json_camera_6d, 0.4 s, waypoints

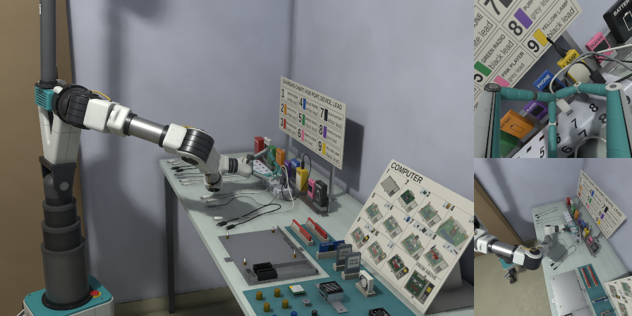R 191 47 2175, 96 8 27, -9 100 3, 2, tips 0 -2 168, 11 5 168, -8 3 166. Base. Camera 796, 1 -95 -31
{"arm": {"position": [0.191, 0.047, 2.175], "rotation": [0.268, 0.049, -0.962, -0.088, 0.996, 0.026], "gripper": 0.002, "thumb": [0.000, -0.002, 0.168], "index": [0.011, 0.005, 0.168], "middle": [-0.008, 0.003, 0.166]}, "base": [0.000, 0.000, 0.000]}

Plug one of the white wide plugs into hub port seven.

{"arm": {"position": [0.188, 0.053, 2.177], "rotation": [0.281, 0.036, -0.959, -0.163, 0.987, -0.011], "gripper": 0.000, "thumb": [0.000, 0.003, 0.165], "index": [0.005, 0.003, 0.165], "middle": [-0.006, 0.003, 0.165]}, "base": [0.000, 0.000, 0.001]}
